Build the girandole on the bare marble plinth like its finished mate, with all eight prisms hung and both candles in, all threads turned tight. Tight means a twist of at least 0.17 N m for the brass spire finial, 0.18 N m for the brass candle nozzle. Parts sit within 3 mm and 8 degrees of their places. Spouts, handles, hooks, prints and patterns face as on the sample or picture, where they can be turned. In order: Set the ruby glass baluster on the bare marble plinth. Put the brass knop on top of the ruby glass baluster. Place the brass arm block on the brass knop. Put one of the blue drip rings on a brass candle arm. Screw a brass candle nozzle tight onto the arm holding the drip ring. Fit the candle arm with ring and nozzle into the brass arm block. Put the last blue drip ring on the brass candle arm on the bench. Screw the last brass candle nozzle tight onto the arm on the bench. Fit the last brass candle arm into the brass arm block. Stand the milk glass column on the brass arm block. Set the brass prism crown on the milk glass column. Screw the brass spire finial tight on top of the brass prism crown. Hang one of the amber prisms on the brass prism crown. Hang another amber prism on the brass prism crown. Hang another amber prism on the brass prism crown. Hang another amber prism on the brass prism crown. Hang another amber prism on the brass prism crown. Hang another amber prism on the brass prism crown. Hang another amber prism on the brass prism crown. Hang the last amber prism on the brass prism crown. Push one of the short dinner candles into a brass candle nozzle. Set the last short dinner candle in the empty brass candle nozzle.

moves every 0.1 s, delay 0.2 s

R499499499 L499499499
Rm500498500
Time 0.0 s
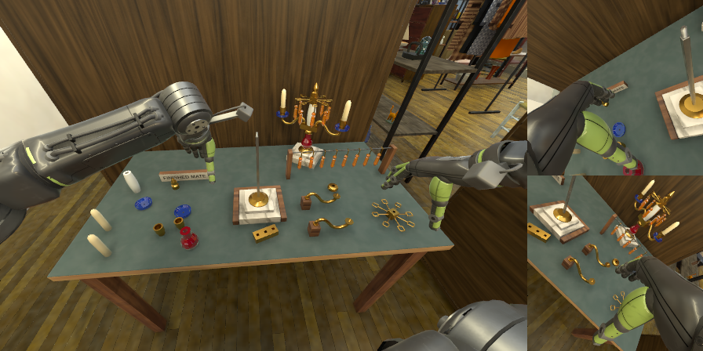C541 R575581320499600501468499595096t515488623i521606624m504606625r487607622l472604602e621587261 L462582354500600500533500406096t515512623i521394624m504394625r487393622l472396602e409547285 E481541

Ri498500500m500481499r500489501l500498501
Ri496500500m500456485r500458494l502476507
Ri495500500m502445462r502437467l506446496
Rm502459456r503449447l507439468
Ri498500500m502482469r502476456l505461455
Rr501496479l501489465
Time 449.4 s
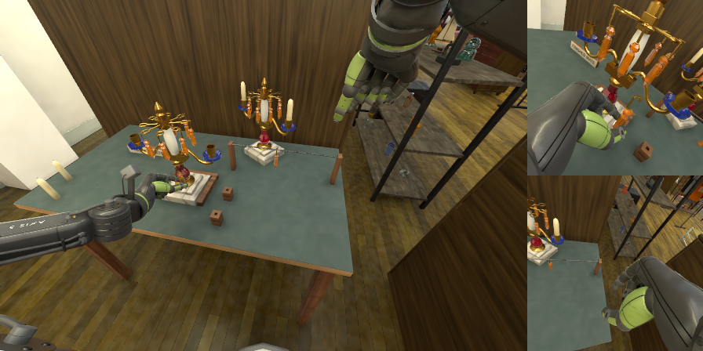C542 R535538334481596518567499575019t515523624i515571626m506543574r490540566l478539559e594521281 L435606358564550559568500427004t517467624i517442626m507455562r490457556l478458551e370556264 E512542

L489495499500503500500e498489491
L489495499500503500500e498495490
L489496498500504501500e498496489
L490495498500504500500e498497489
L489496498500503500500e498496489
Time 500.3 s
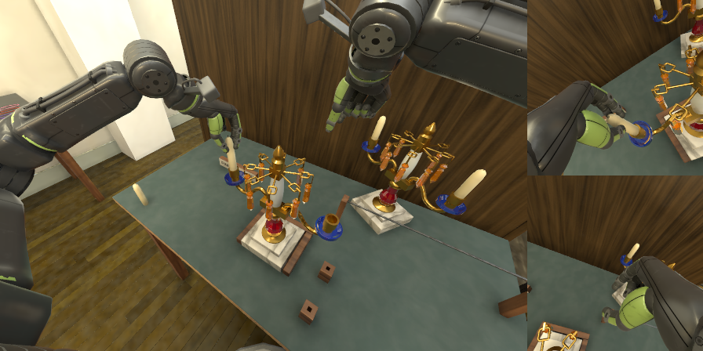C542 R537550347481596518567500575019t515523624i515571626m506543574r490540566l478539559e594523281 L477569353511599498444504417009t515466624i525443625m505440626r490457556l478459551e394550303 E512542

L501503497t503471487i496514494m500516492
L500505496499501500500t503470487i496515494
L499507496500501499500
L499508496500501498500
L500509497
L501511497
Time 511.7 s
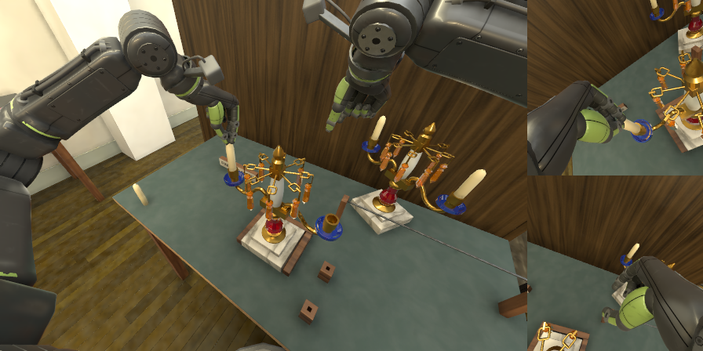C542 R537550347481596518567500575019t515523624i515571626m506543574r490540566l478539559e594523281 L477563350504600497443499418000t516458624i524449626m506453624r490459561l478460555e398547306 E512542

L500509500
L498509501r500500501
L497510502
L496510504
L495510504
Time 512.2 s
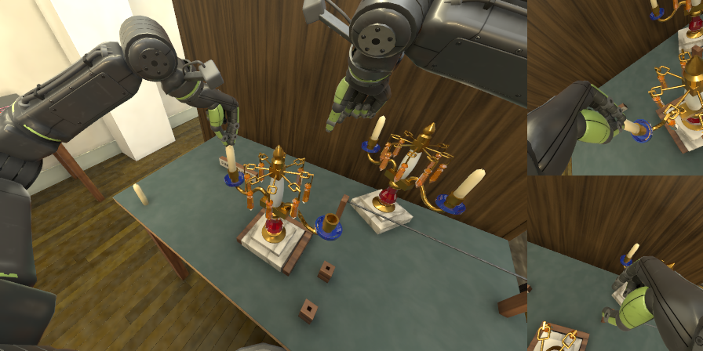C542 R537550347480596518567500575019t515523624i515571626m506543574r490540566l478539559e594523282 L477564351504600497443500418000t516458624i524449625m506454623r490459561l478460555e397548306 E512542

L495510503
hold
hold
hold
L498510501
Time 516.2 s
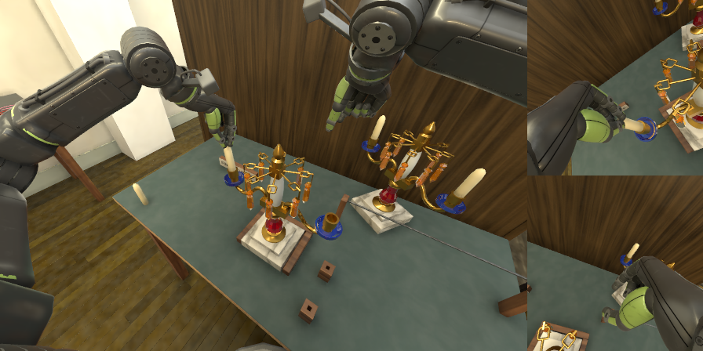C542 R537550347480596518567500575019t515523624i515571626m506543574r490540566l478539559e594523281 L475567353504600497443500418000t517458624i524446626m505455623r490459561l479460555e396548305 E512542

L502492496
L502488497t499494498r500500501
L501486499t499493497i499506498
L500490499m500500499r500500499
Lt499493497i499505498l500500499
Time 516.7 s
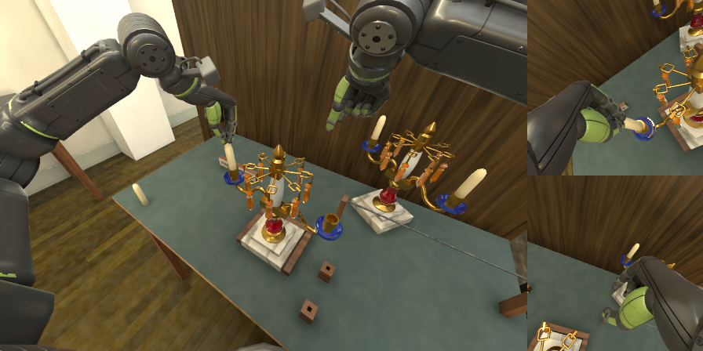C542 R537550347480596518567500575019t515523624i515571626m506543574r490540566l478539559e594523281 L476562352503600496443499418000t517457624i524448625m506453624r490459562l479460555e397546305 E512542

Lt499492497i498505498m500501499
Lt500491497i498506498m500503499r500500499
hold
Lt499498498i499500499m500496500r500500501l501500501
Lt499511500i501491500m501485501r500500502l501501502
Lt499520501i501484500m501477502r500500504l500501504
Lt499520501i500483500m500482501l500501504
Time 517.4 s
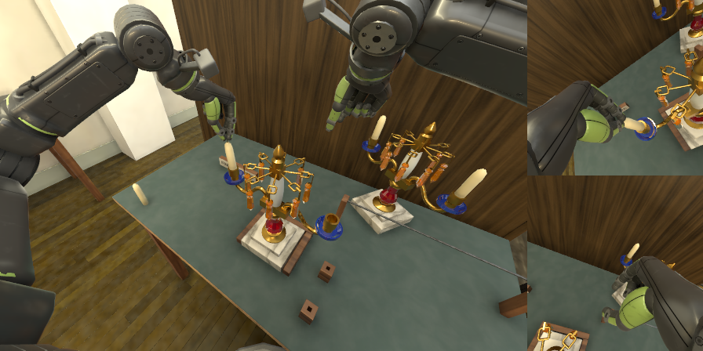C542 R537550347480596518567500575019t515523624i515571626m506543574r490540566l478539559e594523281 L475561352503600496443498418000t516458623i524446625m506448624r490459561l479460555e397546305 E512542

Lt499513501m500489500l500500502
Lr500500502l500500501
Li500498500
Lr500501501
hold
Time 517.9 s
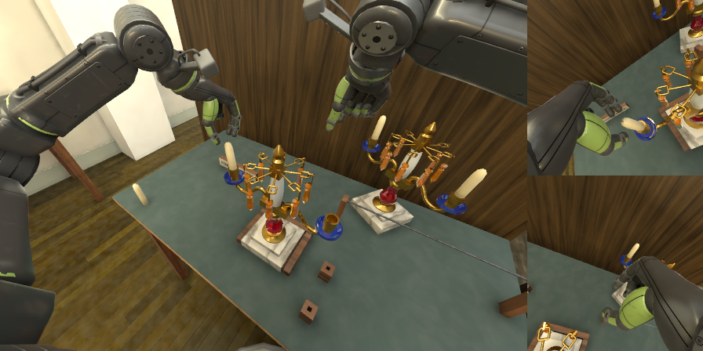C542 R537550347480596518567500575019t515523624i515571626m506543574r490540566l478539559e594523281 L475561352503600496443499418034t515478625i524429625m506428625r490459566l478461559e397546305 E512542

R502498498 L501498499
R511492497 L499496501497500495500
R521484495 L496495502494500490500
R529478493 L489498505491501487500
R532476491 L482504508489502485500
R529479492 L467513511492503489500
R522484494 L455520513497505495500
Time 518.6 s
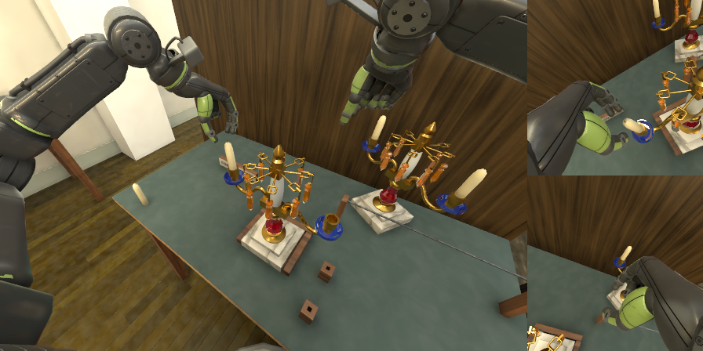C542 R546543345480596518567500575019t515523624i515571626m506543574r490540566l478539559e600521275 L472561354519597485442499419034t515478625i524429625m506428625r490460566l478461559e393550302 E512542

R512490497 L450524514500505500500e483509482
L450525513502505502500
L451526512503506504500
L451526512504506505500
L452525512505505505500
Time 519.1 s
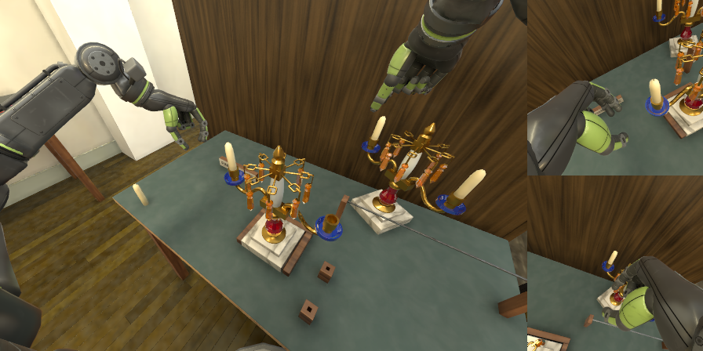C542 R554538343480596518567500575019t515523624i515571626m506543574r490540566l478539559e604521272 L445575362521596480434499425034t515478625i524429625m506428625r490460566l478461559e384557293 E512542

R501499498 L452526511505506505500
L451526511505506505500
L451526511505506506500
L452526511506505506500
L453526511506505505500e501503502
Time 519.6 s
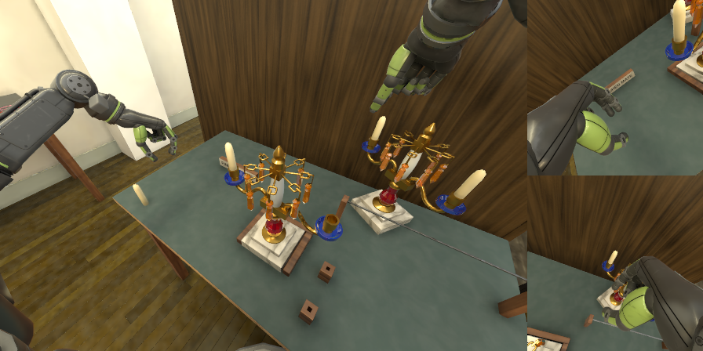C542 R554538343481596518567500575019t515523624i515571626m506543574r490540566l478539559e604521272 L420588368512598486427499431034t515478625i524429625m506428625r490460566l478461559e382560289 E512542

L452527510506506505500e503501504
L453527509506506505500e506504507
L458527507505505505500
L465526505505505504500
L481523499
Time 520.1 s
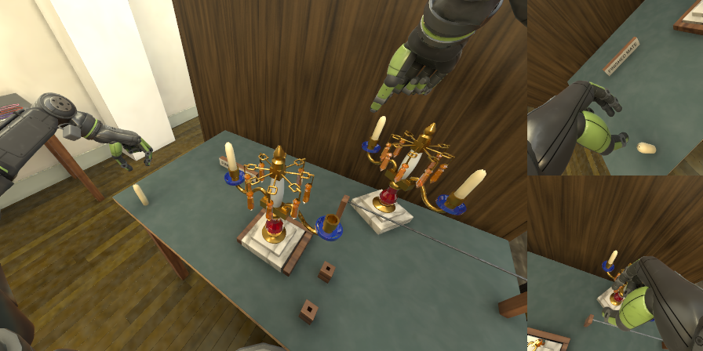C542 R554537343481596518567500575019t515523624i515571626m506543574r490540566l478539559e604521272 L393604374502600496421499439034t515478625i524429625m506428625r490460566l478461559e384563292 E512542

L496519493502501502500
L501510493
hold
hold
hold
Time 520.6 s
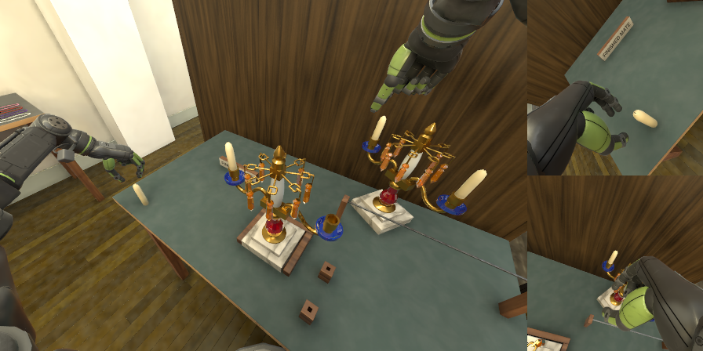C542 R554537343481596518567500575019t515523624i515571626m506543574r490540566l478539559e604521272 L386614374499600500419499442034t515478625i524429625m506428625r490460566l478461559e383565291 E512542

hold
hold
R501499498
R502499498
hold
hold
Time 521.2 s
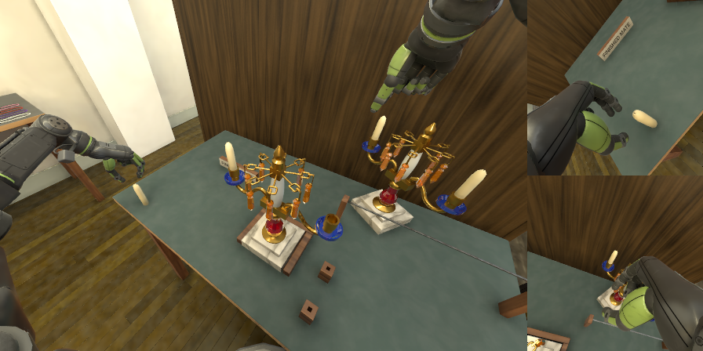C542 R555537343481596518567500575019t515523624i515571626m506543574r490540566l478539559e604521272 L386614374499600500419499442034t515478625i524429625m506428625r490460566l478461559e383565291 E512542

hold
L506502492
L511505485500501499500
L512510484
L510514488
L506517492
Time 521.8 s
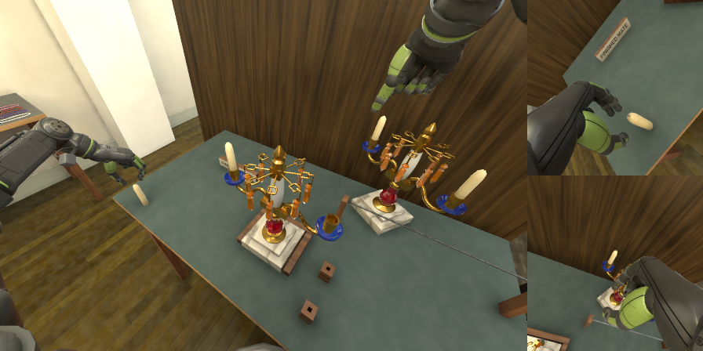C542 R555538343481596518567500575019t515523624i515571626m506543574r490540566l478539559e604521272 L389616370499600500418499442034t515478625i524429625m506428625r490460566l478461559e379566285 E512542

L503515496
L501508498
hold
hold
hold
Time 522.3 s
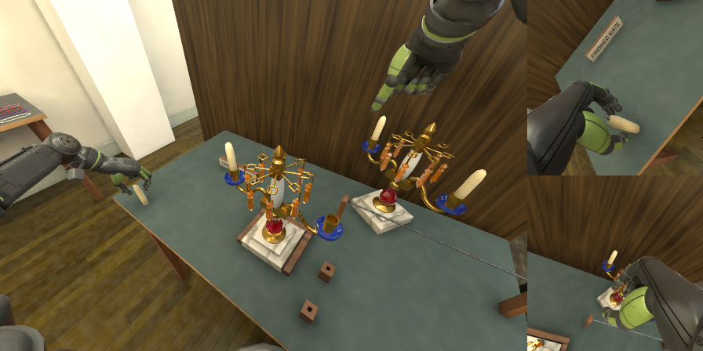C542 R555538343481596518567500575019t515523624i515571626m506543574r490540566l478539559e604521272 L391623368500600500418500442034t515478625i524429625m506428625r490460566l478461559e379567283 E512542

hold
Lt500494500i500505500m500504500
hold
L501499499t500494500i500505500m500504500
Lt500495500i500505500m500504500
Lt500495500i500505500m500504500
Lt500496500i500505500m500504500
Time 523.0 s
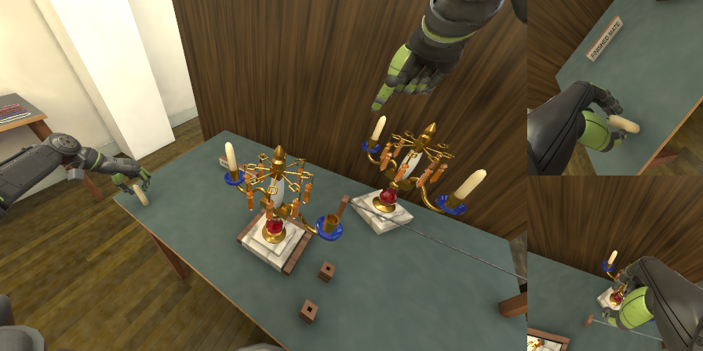C542 R555538343481596518567500575019t515523624i515571626m506543574r490540566l478539559e604521272 L391623368500600500418500442022t515471625i524435625m506433625r490460566l478461559e379567283 E512542

Lt500495500i500505500m500504500
Lt500495500i500505500m500504500
Lt500500499i499500500m500505501
Lt501493498i499503499m500502499l501500500
Lt502483494i498508497m499505497r500500498l501500498
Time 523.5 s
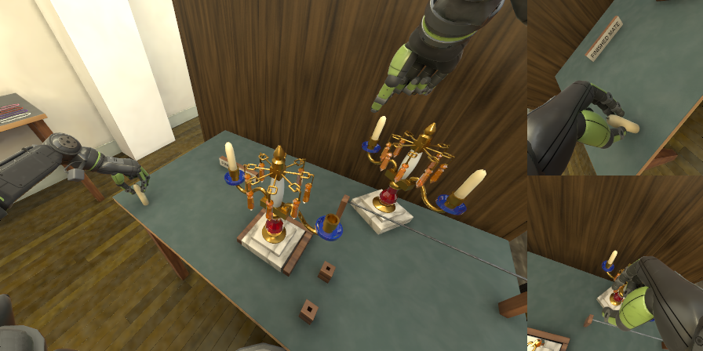C542 R555537343481596518567500575019t515523624i515571626m506543574r490540566l478539559e604521272 L391623368500600500418500442014t515468625i524440626m506438626r490460566l478461559e379567283 E512542

Lt502479493i499510497m499506496r500500497
Lt502481494l501500497
Lt502482494m500508497r500500497
Li498511496m500508496r500500497l501499498
Lt502482493i497511496m500509496l500500498
Lt502481493r500500497l500500498
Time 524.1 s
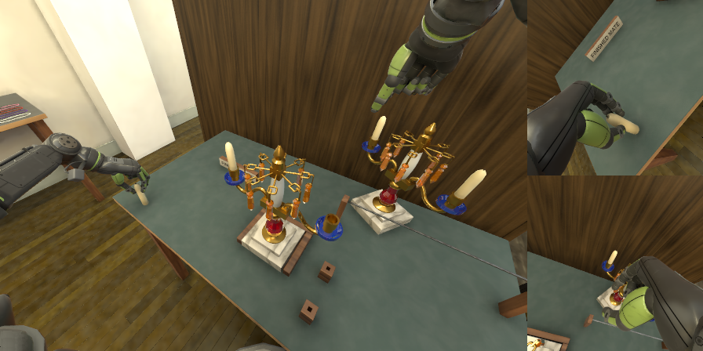C542 R555538343481596518567500575019t515523624i515571626m506543574r490540566l478539559e604521272 L391623368500600500418500442011t515465624i525440626m506438625r490460562l479461556e379567283 E512542

L501496499t502480493i497511496l500500498
L502486498m500509496r500499497l500499498
L505474496500499500500i498512496l500499498
L517468490500498500500t503479492m500510496
L531467483500498500500r500499499l500499499
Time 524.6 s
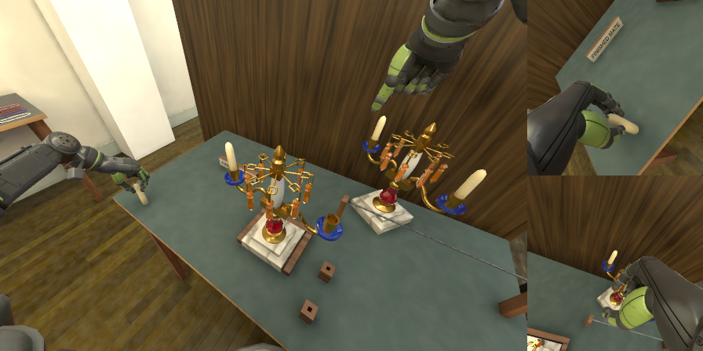C542 R555538343481596518567500575019t515523624i515571626m506543574r490540566l478539559e604521272 L392618367500600500419499442011t514465624i524440626m506438625r490459558l479460552e378566282 E512542

L540468478501497500500t503478491i497512495
L544469476501496500500t503477491i497513495m500511495r499499499l500499499
L547470474500496500500t503476491r499499499
L547471474500497500500
L547472474500497500500r500499499
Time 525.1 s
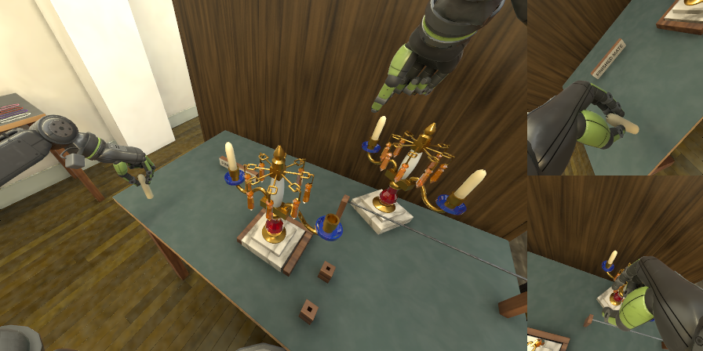C542 R555537343481596518567500575019t515523624i515571626m506543574r490540566l478539559e604521272 L410603358499600501422499437011t515465624i524440626m506438625r490458557l478459551e372559272 E512542

L548473474500496499500
L548473473500496499500
L547474473500496500500
L547473473500496500500e506499517
L548474473500496500500e510500524
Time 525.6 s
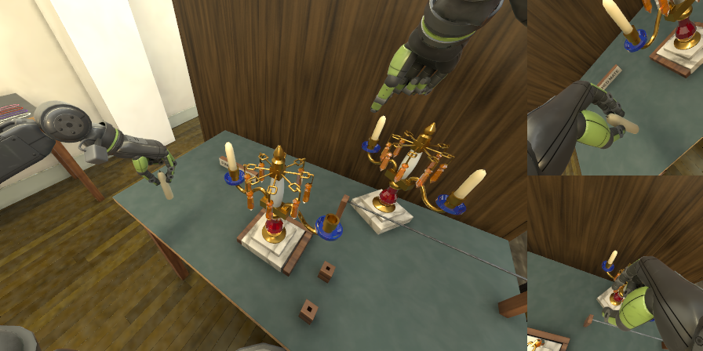C542 R555538343481596518567500575019t515523624i515571626m506543574r490540566l478539559e604521273 L436589344499600501426500432011t514465624i525441626m507438625r490457556l478458551e372557272 E512542

L548474472500496500500e513498530
L547475471500496500500e519498535
L546475471500496500500e525495541
L547476470500496500500e532491544
L546477468500496500500e537485544
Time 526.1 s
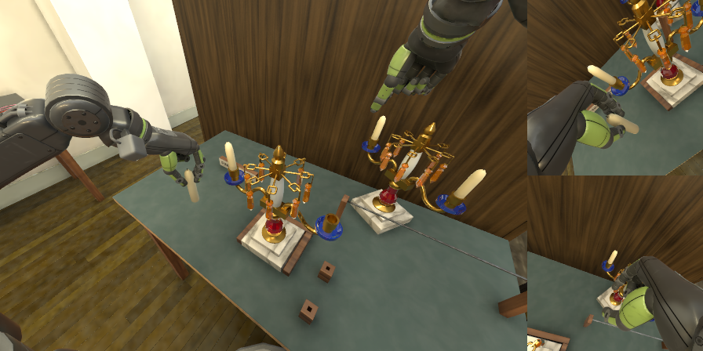C542 R554538343481596518567500575019t515523624i515571626m506543574r490540566l478539559e604521273 L461575329498600502431500427011t514465624i525441626m507438625r490457556l478458551e381556289 E512542

L546477466500496500500e545477543
L544479464500496500500
L544482463500496500500
L547484467500496500500e560463527
L551484474500496500500e560456517
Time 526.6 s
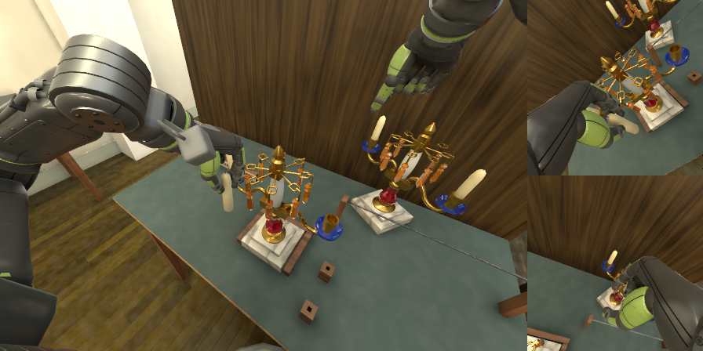C542 R554538343481596518567500575019t515523624i515571626m506543574r490540566l478539559e603521272 L485564312497600503437500422011t514465624i525441626m507438625r490457556l478458551e406543311 E512542

L555486486499497500500t504476490i497514494m499512494e560463510
L557488497500498500500e559475507
L557491507500498500500e555485504
L555494513
L549501514e538493498
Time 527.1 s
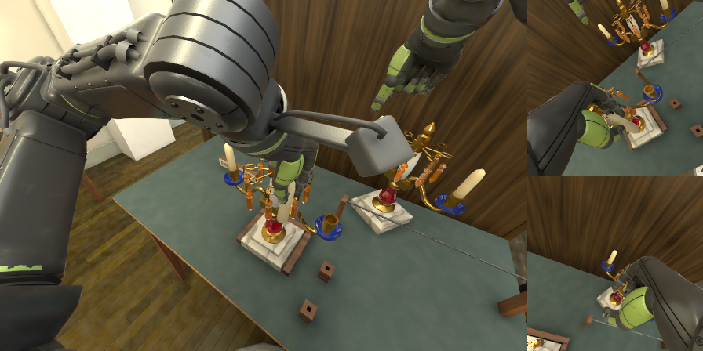C542 R554538343480596518567500575019t515523624i515571626m506543574r490540566l478539559e603521273 L514557304496600502442500419010t515465624i525441625m506439625r490457556l478458551e438526317 E512542

L540509513e528492496
L522517508501500499500
L506520503
L498514500
L497505500
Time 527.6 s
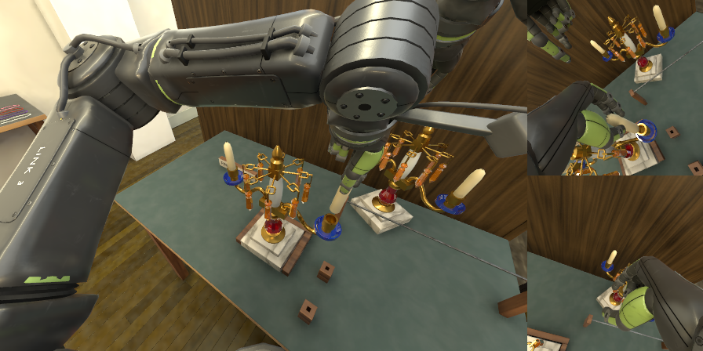C542 R554538343480596518567500575019t515523624i515571626m506543574r490540566l478539559e603521272 L535562310495600502443499418010t515465624i525441625m506439625r490457556l478458551e451525317 E512542

hold
hold
hold
hold
hold
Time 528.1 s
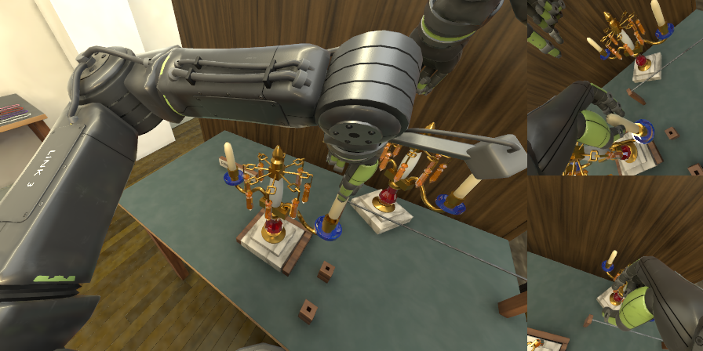C542 R554538343480596518567500575019t515523624i515571626m506543574r490540566l478539559e603521272 L535564310496600503443500418010t515465624i525441625m506439625r490457556l478458551e451526317 E512542

L498498500
hold
L498499499
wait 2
L499500499
L499502498500500499500
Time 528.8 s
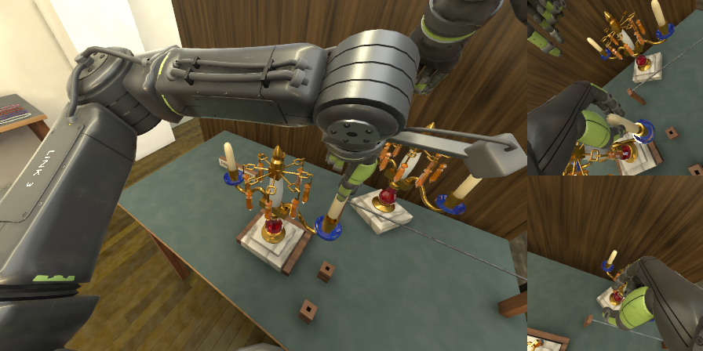C542 R554538343480596518567500575019t515523624i515571626m506543574r490540566l478539559e603521272 L534564310496600503443500418010t515465624i525441625m506439625r490457556l478458551e451526317 E512542

L498504498501500498500
L498505499
L498505499501500499500
L498504499
L498504499
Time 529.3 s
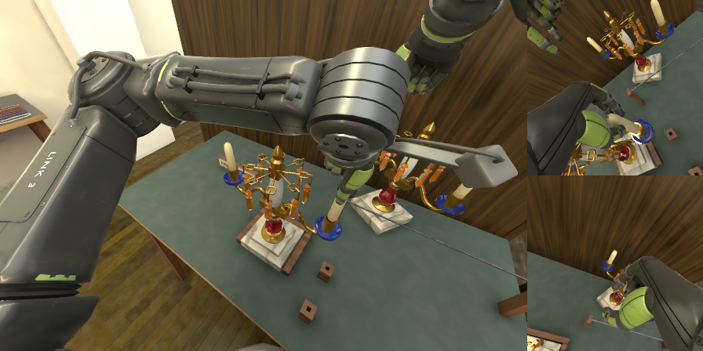C542 R554538343480596518567500575019t515523624i515571626m506543574r490540566l478539559e603521272 L534567310498600504443502418010t515465624i525441625m506439625r490457556l478458551e450527318 E512542

L499505499
L499505499
L499505499
L499506500
L499507499t505477491
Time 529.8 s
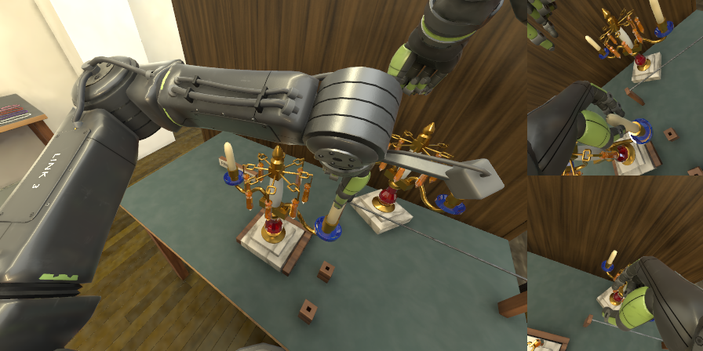C542 R554538343480596518567500575019t515523624i515571626m506543574r490540566l478539559e603521272 L534569310498600504443502418010t515465624i525441625m506439625r490457556l478458551e450529318 E512542

L498507499
L499498500500500500500
hold
L499499499
hold
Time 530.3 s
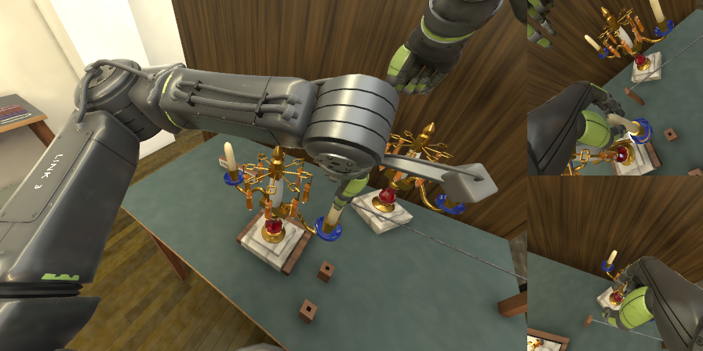C542 R554538343480596518567500575019t515523624i515571626m506543574r490540566l478539559e603521272 L534570310499600504443503418010t516465624i525441625m506439624r490457556l478458551e450529318 E512542

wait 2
Lt504471487i496517493m499514494
L499502498501500501500t505465482i495520491m499517492
L500504497502499502500t505464481i495521490m499518491
L501505498502499503500t506464481i495522490
L501506498501500503500m499519490
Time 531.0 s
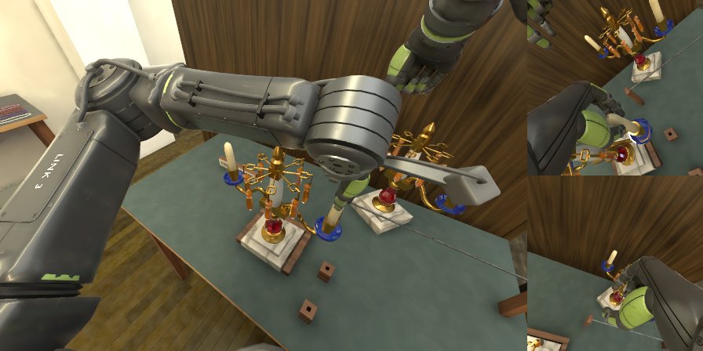C542 R554538343480596518567500575019t515523624i515571626m506543574r490540566l478539559e603521272 L534570310497600506443503418010t515464624i525441625m506439625r490457556l478458551e451529318 E512542

L500508498i494520491
L499509499501500502500
L499510499
L499509499
L498509499500500501500
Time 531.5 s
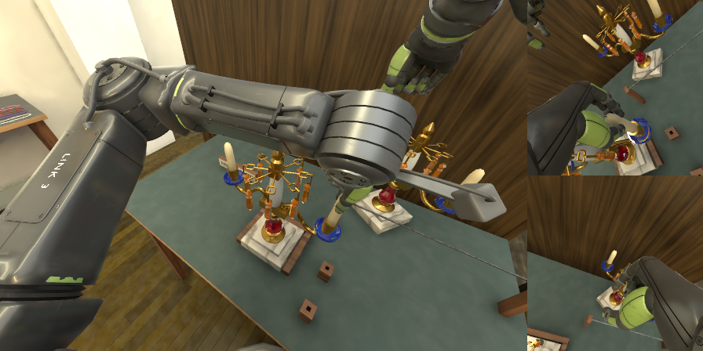C542 R554538343480596518567500575019t515523624i515571626m506543574r490540566l478539559e603521273 L535573309494600508443503418009t515464624i524441625m505438625r490457556l478458551e454529318 E512542

L498510500
L498510500
L498510499
L497511499
L497512500t505465482
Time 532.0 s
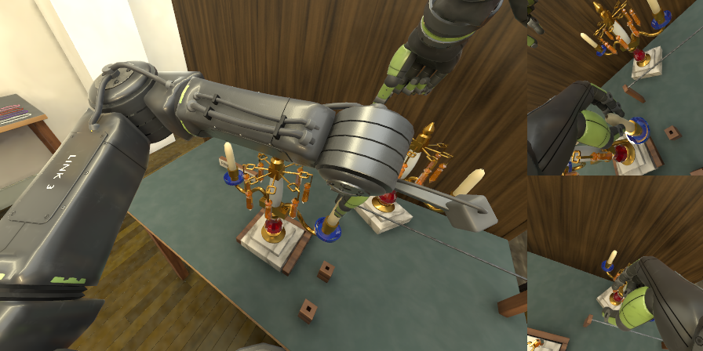C542 R554538344480596518567500575019t515523624i515571626m506543574r490540566l478539559e603521273 L535575309494599508443503418009t515464624i524441625m505438624r490457556l478458551e455530319 E512542

L497514501t505463481i496519492m500518492
L496515501499500502500
hold
hold
L496516501
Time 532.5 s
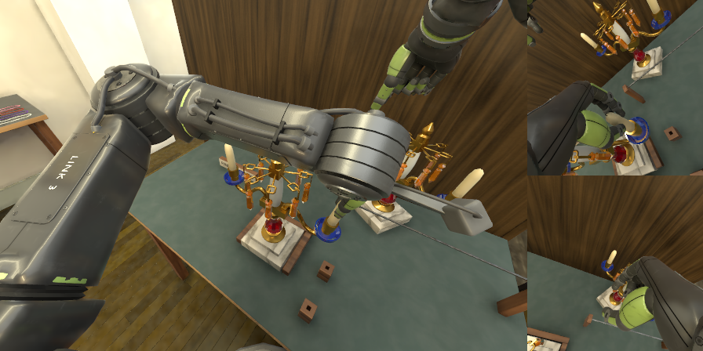C542 R554538344480596518567500575019t515523624i515571626m506543574r490540566l478539559e603521273 L535576310494599509443504418009t516464624i526441625m507438625r490457556l478458551e455530319 E512542

L496518501
hold
hold
L496507501
L496503502498500500500
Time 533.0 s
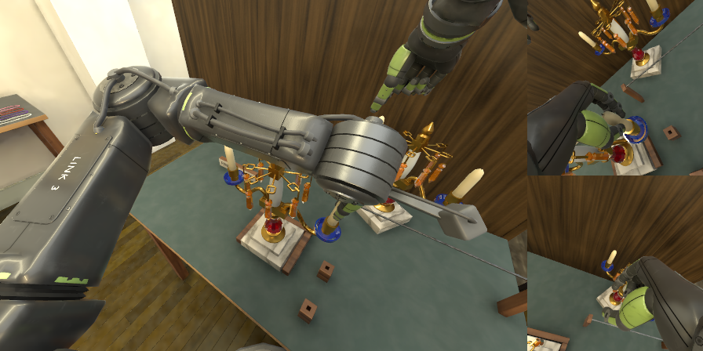C542 R554538344480596518567500575019t515523624i515571626m506543574r490540566l478539559e603521273 L535578310494599509443504418008t516463623i526443625m507437625r490457556l478458551e455531320 E512542

L496499502498500499500
L495496502498500499500
L495494502497500498500
L495493501497500497500
L497494500
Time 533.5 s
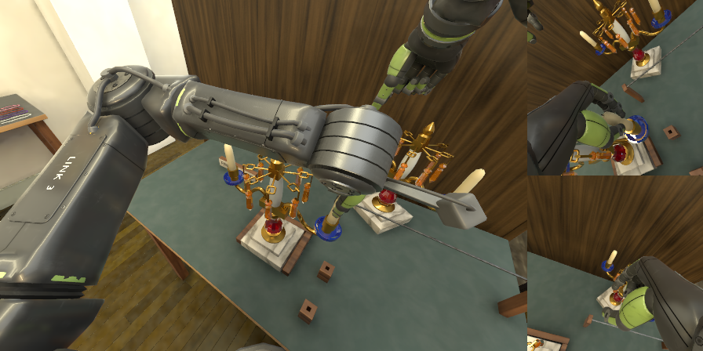C542 R554538344480596518567500575019t515523624i515571626m506543574r490540566l478539559e603521273 L534575310496600506443502418009t516463624i526443625m507437625r490457556l478458551e452531319 E512542

L498496499500500499500m498521490
hold
L500498499
hold
Lt503472487i495513495m497516493
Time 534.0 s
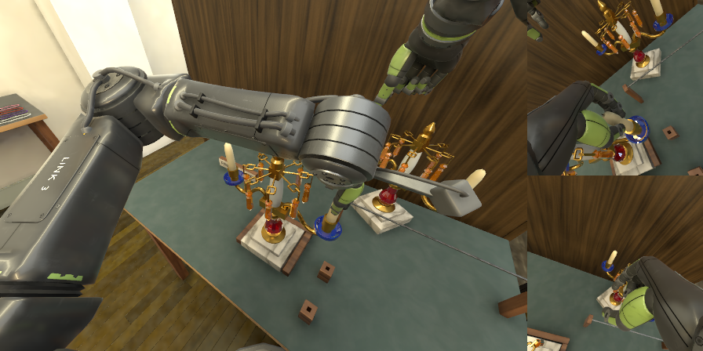C542 R554538343480596518567500575019t515523624i515571626m506543574r490540566l478539559e603521272 L534574310498600504443502418009t515463624i526443625m509436626r490457556l478458551e450531319 E512542

Lt501490497i498505499m499506498
Lt500501500i500499500m500499500
Lt500503500i501497500m501497500
Lt500504499i501495499m501495499
Lt500513499i501487499m500489499r500500503l500501504
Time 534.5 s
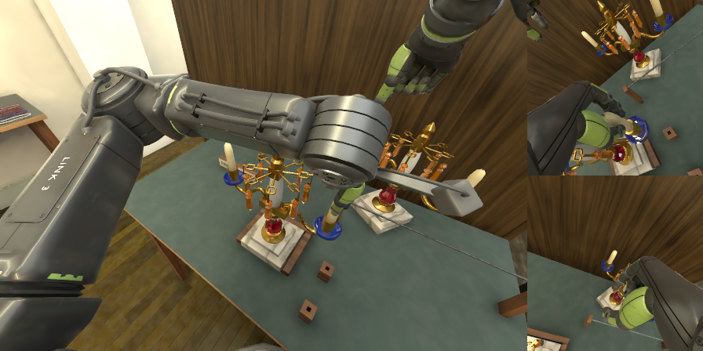C542 R554538343480596518567500575019t515523624i515571626m506543574r490540566l478539559e603521272 L534574310498600504443502418014t515466624i526440625m509434626r490457556l478458551e450531319 E512542

Lt500512500i498487499m499492499r500501504l500501503
Lt500508501i498492500m498498500r500502507l501502506
L498498499i498499501m498503500r500501504l500500503
L499488499r500499504l500499503
L499476500499500498500r500500502l500500502
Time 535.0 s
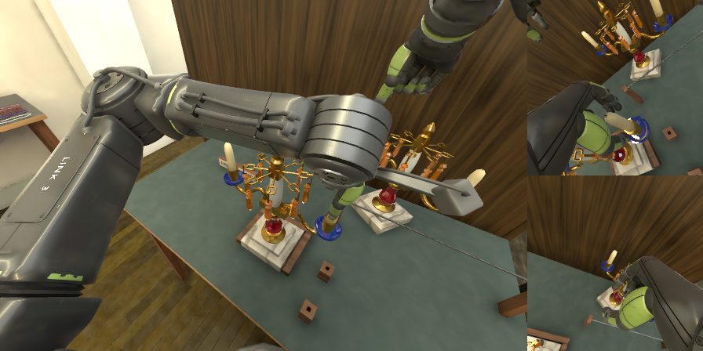C542 R554538343480596518567500575019t515523624i515571626m506543574r490540566l478539559e603521272 L534574310498600504443502418036t515478624i525427625m507427625r490459562l478460556e450531319 E512542

L496471502495500493500r500500502e484493498
L492473503490500487500i499500500e471505502
L489476505486500483500r500501501l501500501
L486478505485500481500r500501501l501500501
L482469500487501483500
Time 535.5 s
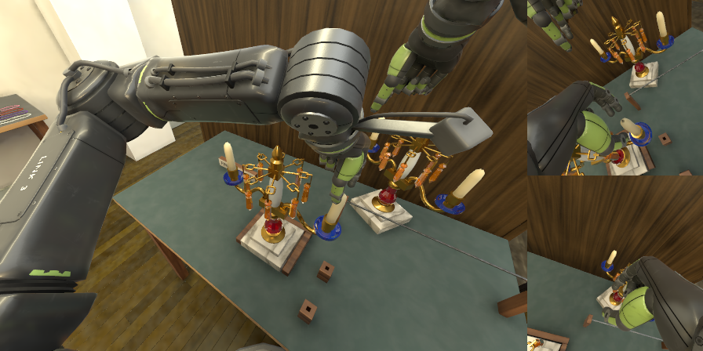C542 R554538343480596518567500575019t515523624i515571626m506543574r490540566l478539559e603521273 L532561311515598491443501418034t515478624i524429625m507429625r490459565l478460558e440532320 E512542

L478458494490501487500r500500501l500501501
L477451490494500492500
L477450488497500496500
L477450487
L478451487e492474488
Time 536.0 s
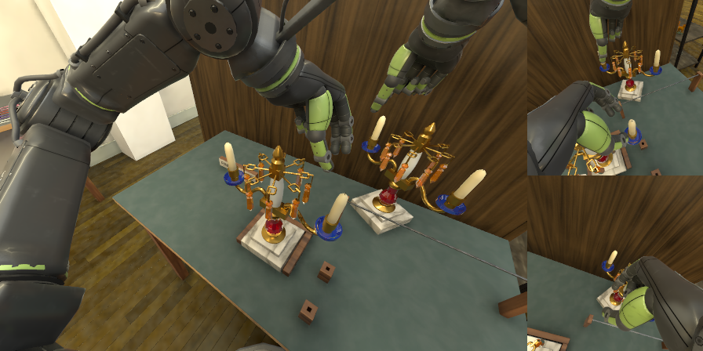C542 R554538343480596518567500575019t515523624i515571626m506543574r490540566l478539559e603521272 L522538308535590476443500418034t515478624i523429625m507429625r490460566l478461560e425532317 E512542

L480455488
L482460490
L486469492
L490477493
L495487495
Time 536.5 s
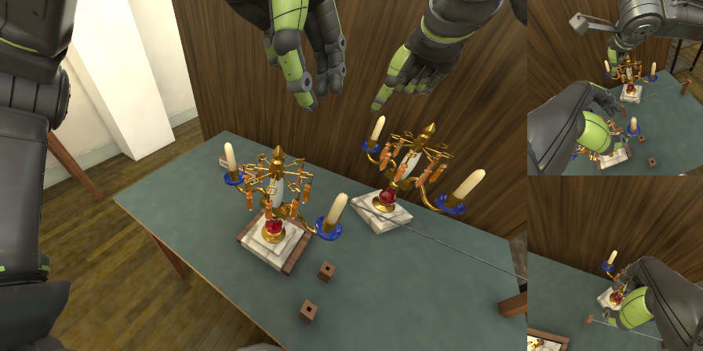C542 R554538343480596518567500575019t515523624i515571626m506543574r490540566l478539559e603521272 L511515302535590475443500418034t515478624i523429625m507429625r490460566l478461560e423520311 E512542

L498495498
hold
hold
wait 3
L501500498
hold
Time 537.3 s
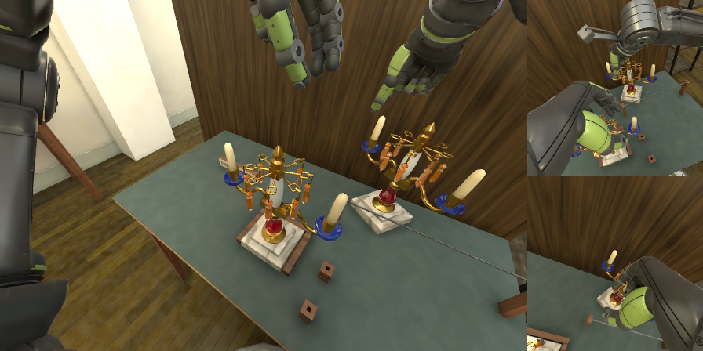C542 R554538343480596518567500575019t515523624i515571626m506543574r490540566l478539559e603521272 L510513302535590475443500418034t515478624i523429625m507429625r490460566l478461560e423519310 E512542

hold
hold
L491505506499498500500
L482513514499495499500
L474519521500494498500
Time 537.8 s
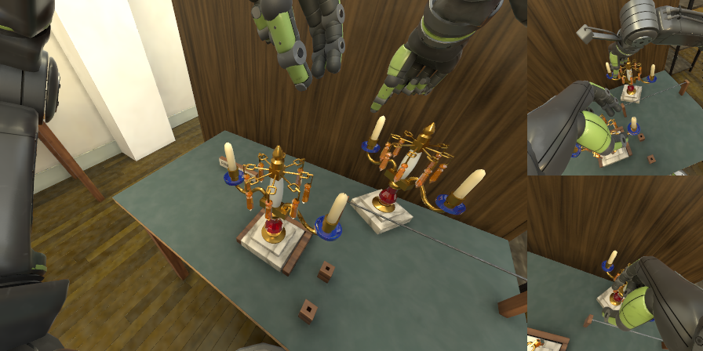C542 R554538343480596518567500575019t515523624i515571626m506543574r490540566l478539559e603521273 L509514303535590475444499417034t515478624i523429625m507429625r490460566l478461560e421520310 E512542

L469523525500493499500
L466527528499491499500
L464529530499490498500
L463529531499490498500e463529484
L463529531499491499500e463528480
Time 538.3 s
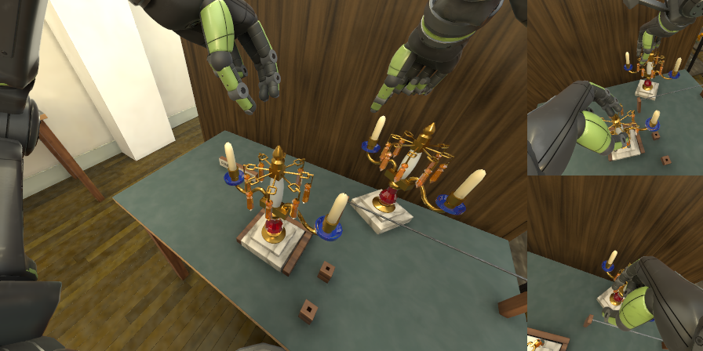C542 R554538343480596518567500575019t515523624i515571626m506543574r490540566l478539559e603521272 L493527317542589480457500410034t515478624i523429625m507429625r490460566l478461560e404535308 E512542

L464529531500491499500
L465529530500491498500
L467527528500491498500
L471523524500492499500
L477518519500493500500
